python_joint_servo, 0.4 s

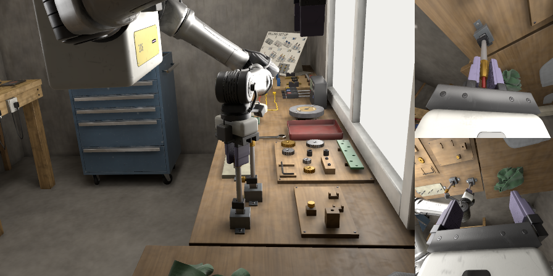R joints 101 41 -84 119 104 -98 80, 424 -146 488, 0 0 -100, 0 -100 0, 94. L joints 53 16 -92 122 53 -98 -30, 280 -15 180, 0 0 -100, 72 -70 0, 17. Torso joints 670. Camera 327 -931 555, -12 94 -33, 99 10 -7
right.servo_j([1.764, 0.717, -1.458, 2.081, 1.817, -1.706, 1.391])
right.gripper.move(0.094)
left.servo_j([0.921, 0.277, -1.599, 2.127, 0.930, -1.719, -0.532])
left.gripper.move(0.017)
torso.move(0.670)

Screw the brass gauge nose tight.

left.servo_j([1.009, 0.270, -1.685, 2.128, 0.976, -1.642, -0.925])
left.gripper.move(0.010)
